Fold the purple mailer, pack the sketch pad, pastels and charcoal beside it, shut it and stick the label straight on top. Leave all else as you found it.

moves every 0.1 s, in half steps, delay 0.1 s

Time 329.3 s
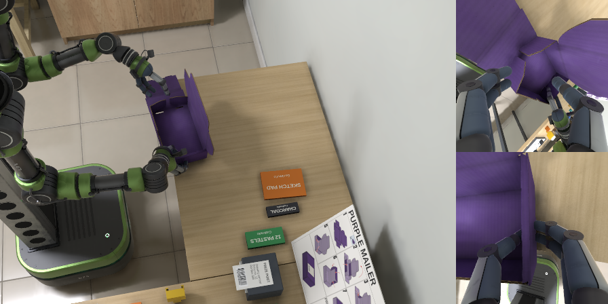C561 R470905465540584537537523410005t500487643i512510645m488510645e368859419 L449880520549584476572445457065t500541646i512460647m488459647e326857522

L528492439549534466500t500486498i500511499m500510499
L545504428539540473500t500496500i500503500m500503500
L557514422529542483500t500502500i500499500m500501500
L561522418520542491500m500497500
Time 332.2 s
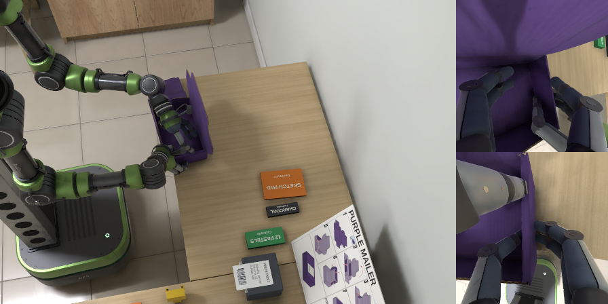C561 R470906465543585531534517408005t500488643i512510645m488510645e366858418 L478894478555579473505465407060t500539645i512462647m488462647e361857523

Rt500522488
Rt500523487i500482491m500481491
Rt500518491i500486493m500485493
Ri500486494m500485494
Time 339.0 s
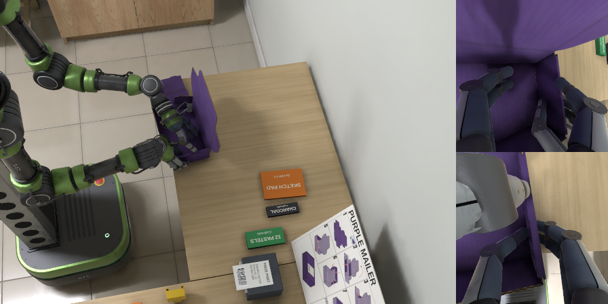C561 R471906466551586506524493403005t500487645i512509646m488509646e366858417 L480899482559576472509460409069t500548645i512462647m488461647e361857524

hold
hold
Rt500505498i500498499m500496498 Lt500467495
Rt500501500i500501500m500499500
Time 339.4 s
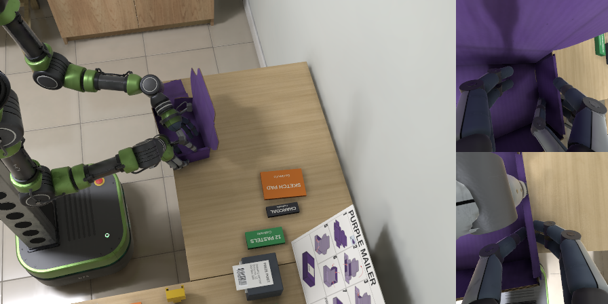C561 R471906466551586506524493403005t500486645i512508646m488509646e366858417 L480898482559576472508460409065t500544644i512462647m488461647e361857524

Rt500499500i500502500m500502500
Rt500498500i500503500m500503500 Lt500468496
R500506498t500497499i500504500m500504500 Lt500469496
Rt500494499i500509500m500509500
Rt500492499i500509500m500509500 Lt500469497
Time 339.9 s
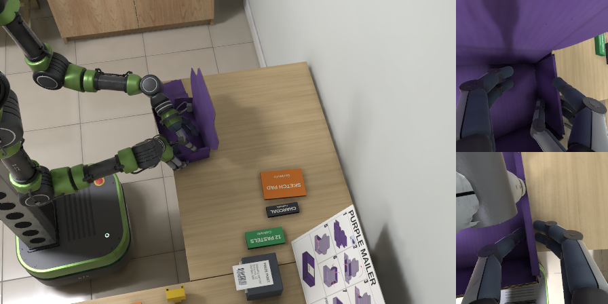C561 R470906466551586506524493403010t500483646i512510646m488511646e366858417 L480898482559576472508460409064t500543644i512462647m488461647e361857524

Ri500508501 Lt500471497
Rt500499501 L496558504
Rm500502501
R504492500502498506500i500501500 Lt500472497
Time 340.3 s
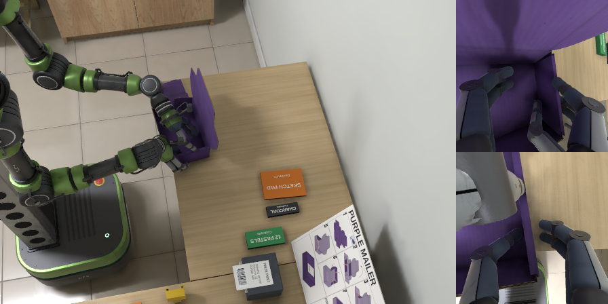C561 R470906466551586506524493403027t500476645i512520647m488520646e366858417 L480899482559576473509461408063t500542645i512462647m488461647e361857524

R506466500505492516500t500501500
R508438500507490522500 Lt500472498
R510422496505490522500
R510428488503494516500 Lt500472498
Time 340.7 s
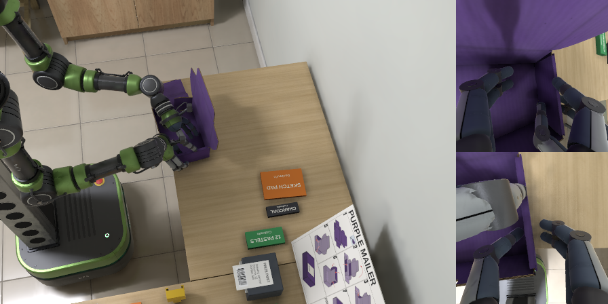C561 R470902466545589510527497404026t500478646i512521647m488521647e368859418 L480899482559576473509461408063t500542645i512462647m488461647e361857524

R515448475
R515478471 Lt500472497
R513506476
R508526488
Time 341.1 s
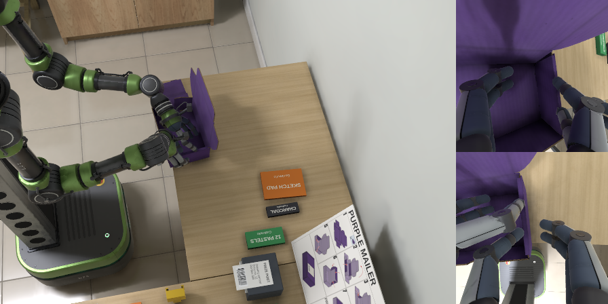C561 R471892463539591512529500404026t500478646i512521647m488521647e373858420 L480899482559576473509461409064t500543645i512462647m488461647e361857524

R506538496
R504538498
hold
hold
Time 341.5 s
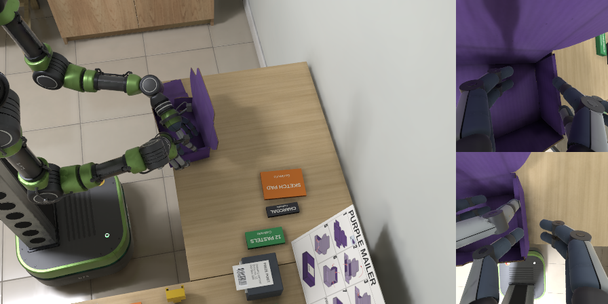C561 R472893462540591513530501404026t500478645i512521647m488521647e373858419 L480899482559576473509461409064t500543645i512462647m488462647e361857524

hold
R506534494494500504500 Lt500471496
Lt500470496
Rt500499503
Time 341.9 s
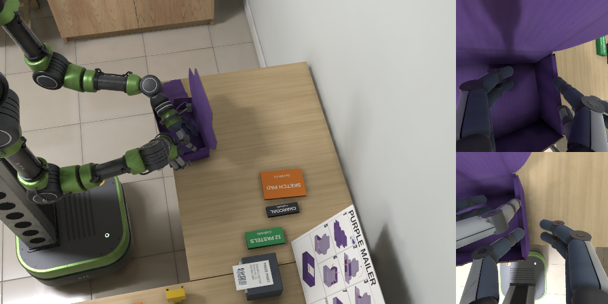C561 R472894462540591515530502405025t500479644i512521647m488521647e373858419 L480899482559576473509461409064t500543645i512462647m488462647e361857524

R504528496
hold
R506530496t500499502
R506534496 L496562504t500469495
R506538496 L496564504
R508540496t500498502 L496566504
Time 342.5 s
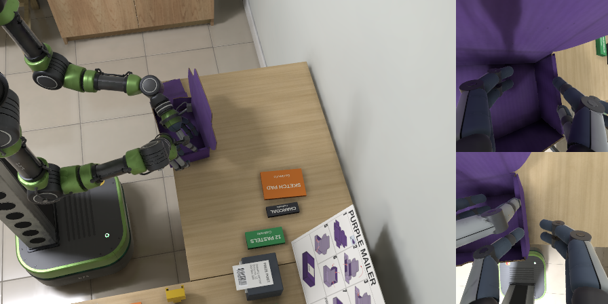C561 R472894462539591515530502405025t500479645i512521647m488521647e373858419 L480899482559576473509460409065t500543645i512462647m488462647e361857524

R508544496 L496568504
R508546494
R508548494 Lt500468495
Rt500496503 L496566502
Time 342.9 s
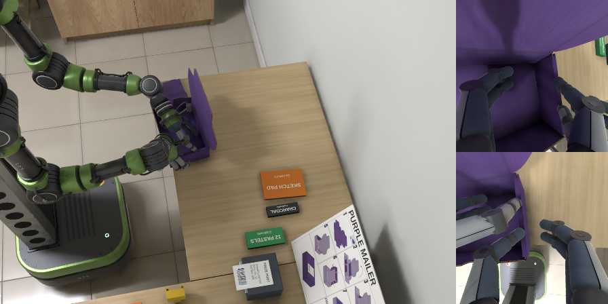C561 R472894462540591515530503405024t500479645i512521647m488521647e373858419 L480899482560575473509460409065t500544645i512462647m488462647e361857524

hold
Lt500467494
hold
Rt500495504
R508544494 L496560502
R508530494t500494504 L496534502
R506512496492500504500 L498502500
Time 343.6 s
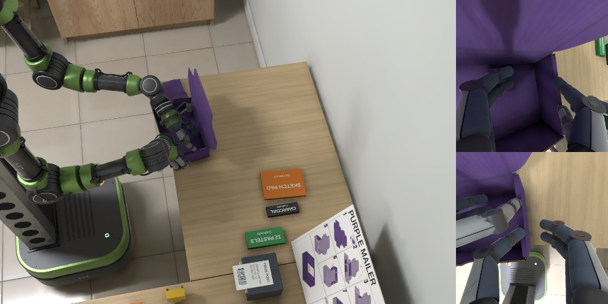C561 R472894462539591516530503405025t500479645i512521647m488521647e374858420 L480899482560575473509460409065t500543645i512462647m488462647e362857524

R506494496492498502500 L500472496520500511500
R504478498 L500448498
R500462502494498500500 L498450502
R494450504t500504500 L496460502t500490497
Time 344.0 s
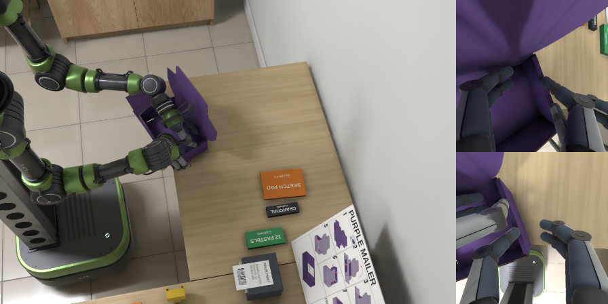C561 R473893462538591514531502405032t500472649i512521647m488521647e374859420 L480895481556580478511466406039t500517642i512462647m488462647e361857523

R492458504498498498500t500504498 Lt500517504
R494476500498498498500t500504497 Lt500525506
Lt500523504
R500500500
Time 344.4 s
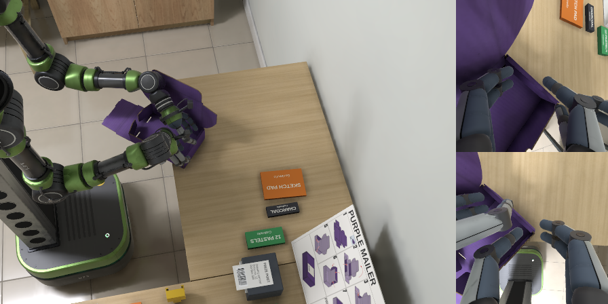C561 R472886462538591513532500405027t500477646i512521647m488521647e375859420 L480891482556580480511468406052t500531645i512462647m488462647e361857523

hold
Lt500502500
hold
hold
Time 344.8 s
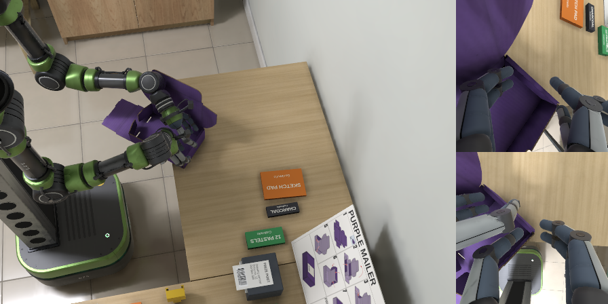C561 R472886462538591513533500405026t500478646i512521647m488521647e375858420 L480891482556581480511469406060t500538645i512462647m488462647e362857523

R498502500 L498502500
R498504500
hold
hold
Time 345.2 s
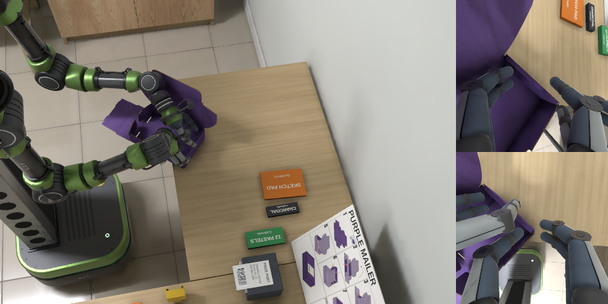C561 R472887462538591513533500405026t500478646i512521647m488521647e375858420 L480891482556581480511469406060t500539645i512462647m488462647e362857523

hold
hold
R500502504504486496500t500492500i500508500m500508500
R502504508510474490500t500491500i500509500m500509500
R502506512514462487500
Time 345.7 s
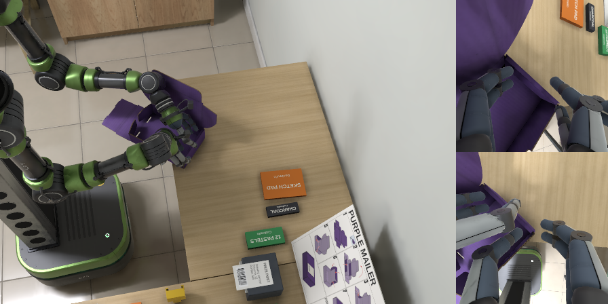C561 R472887462539591515535501406033t500474646i512524647m488524647e375858420 L480891482556580480511469406060t500539645i512462647m488462647e362857523

R504508512517458485500
R504512512517456485500t500499500
R504518512514458487500
R502530512514462487500
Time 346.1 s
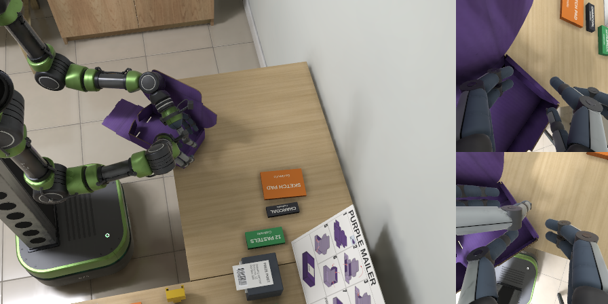C561 R473888465540586532556505417044t500469646i512530647m488530647e376858420 L480891482556580480511469406060t500539645i512462647m488462647e362857523

R502540512512466488500
R502546510508476492500
R504550510
R502552508
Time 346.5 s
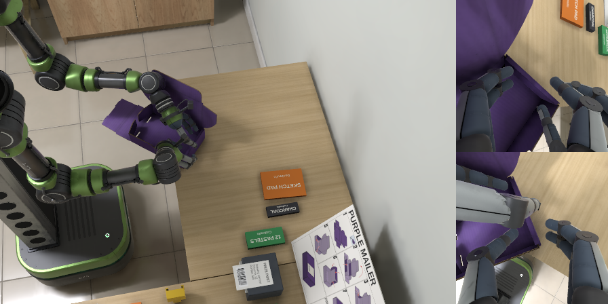C561 R474894467538581544570506429044t500469646i512530647m488530647e379858420 L480891482556580480511469406060t500539645i512462647m488462647e362857523

R502550506
R500536504
hold
hold
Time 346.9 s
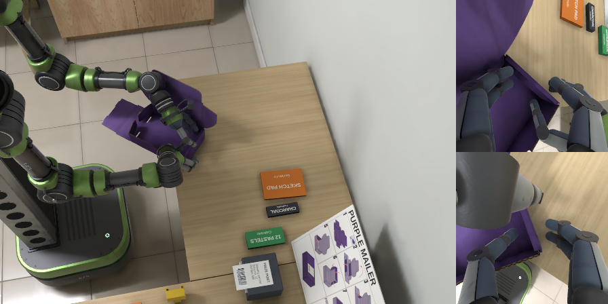C561 R474902468538581545571506430044t500469646i512530647m488530647e380858420 L480891482556580480511469406060t500539645i512462647m488462647e362857523

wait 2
Rt500504500i500496500m500495500
Rt500505500i500495500m500494500
Rt500505500i500495500
Rt500505500i500495500m500494500
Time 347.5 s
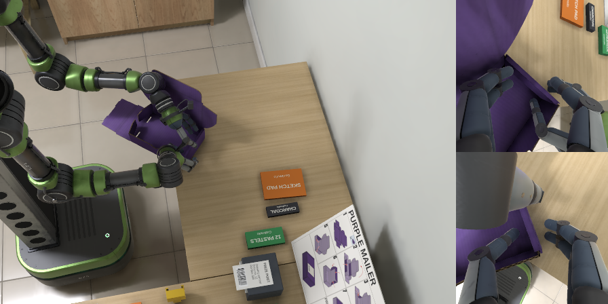C561 R474902468538581545571506430038t500472646i512527647m488527647e380858420 L480891482556580480511469406060t500539645i512462647m488462647e362857523

Rt500505500i500495500m500494500
Rt500505500i500495500m500494500
Rt500505500i500495500m500494500
Rt500505500i500495500m500494500
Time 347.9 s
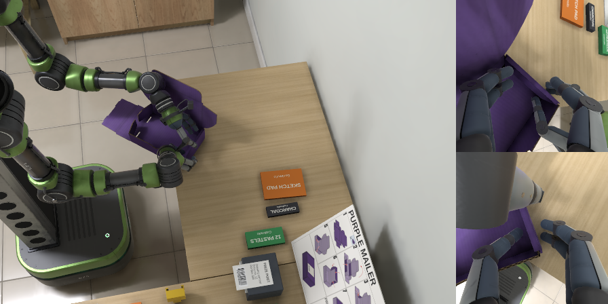C561 R474902468538581545571506430026t500477646i512522647m488520647e380858420 L480891482556580480511469406060t500539645i512462647m488462647e362857523

Rt500505500i500495500m500494500
Rt500505500i500495500m500494500
Rt500505500i500495500m500494500
Rt500505500i500495500m500494499
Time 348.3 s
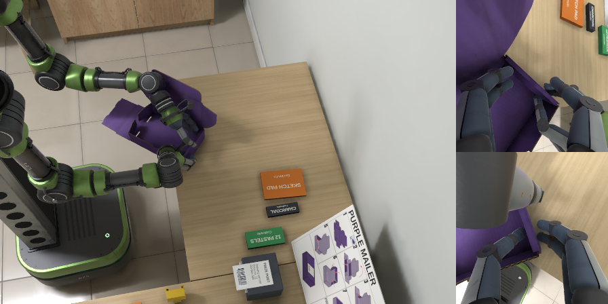C561 R474902468538581545571506430014t500483646i512516647m488514647e380858420 L480891482556580480511469406060t500539645i512462647m488462647e362857523

Rt500500499i500495500m500499499
Ri500495500
Ri500494500
Ri500494500
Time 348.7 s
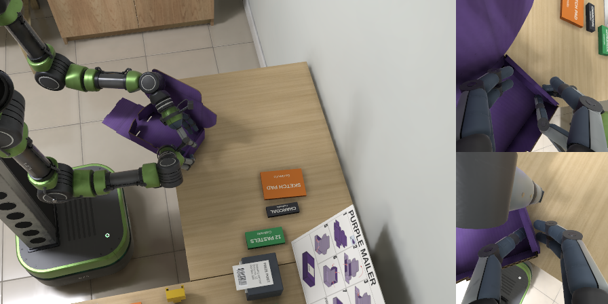C561 R474902468538581545571506430010t500484645i512510647m488513647e380858420 L480891482556580480511469406060t500539645i512462647m488462647e362857523

Rt500502500i500498499m500497499
Rt500508497i500495497m500492497
Rt500515494i500491495m500488495
Rt500516493i500489495m500487495
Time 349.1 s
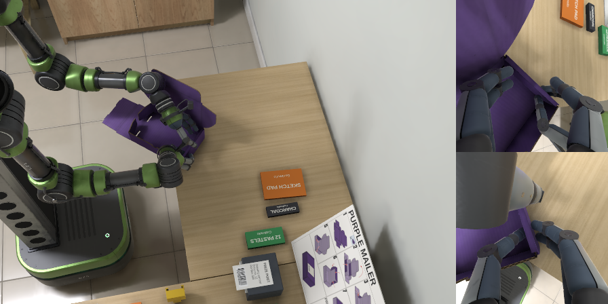C561 R474902468538581545571506430008t500484645i512507646m488512647e380858420 L480891482556580480511469406060t500539645i512462647m488462647e362857523

Rm500487495
Ri500489495
hold
hold
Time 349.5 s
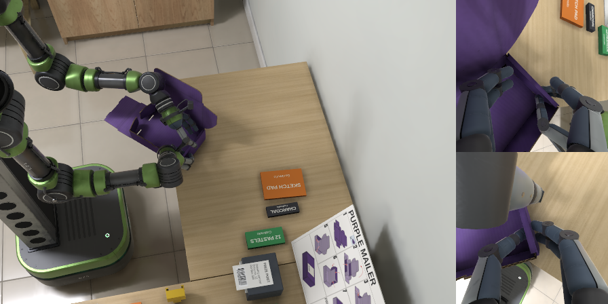C561 R474902468538581545571506430005t500486644i512506646m488511646e380858420 L480891482556580480511469406060t500539645i512462647m488462647e362857523

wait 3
R500496502
hold
hold
R498498500
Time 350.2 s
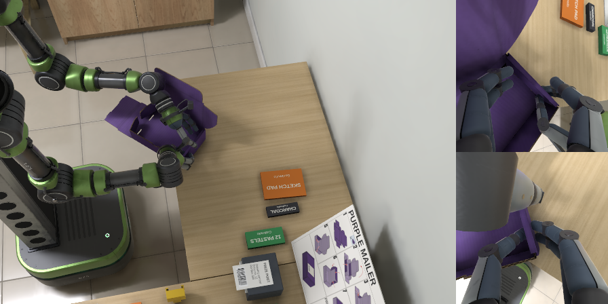C561 R474902468538581545571506430005t500486644i512506646m488511646e380858420 L480891482556580480511469406060t500539645i512462647m488462647e362857523

hold
hold
R492498500500510500500
R486498499500518500500
R480498499500526500500
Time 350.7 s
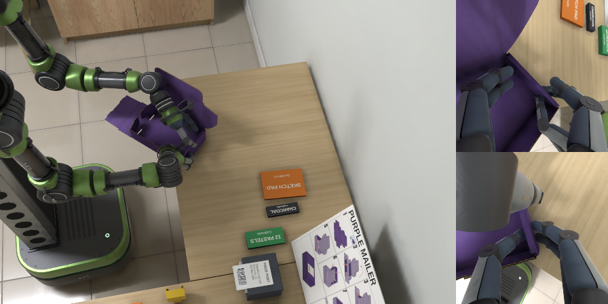C561 R474902468539581544569506428005t500486644i512506646m488511646e379858420 L480891482556580480511469406060t500539645i512462647m488462647e362857523

R480498499500530498500
R478498497500530500500
R480498499502530500500 L496498502
R480498499502530500500 L490494506
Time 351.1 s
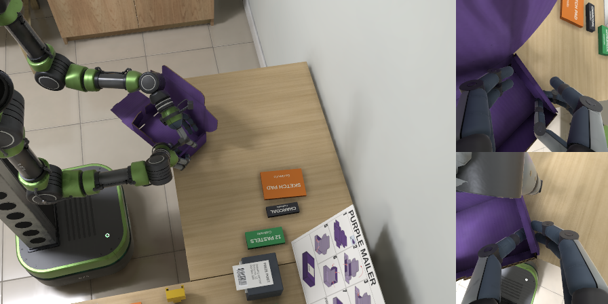C561 R471902468545581537557505418005t500486644i512506646m488511646e372859419 L480891482556580480511469406060t500539645i512462647m488462647e362857523

R480500499502532498500 L480488511
R478498497500532498500 L473484517
R478498499500530498500 L469482519
R480496499500530500500 L469480521
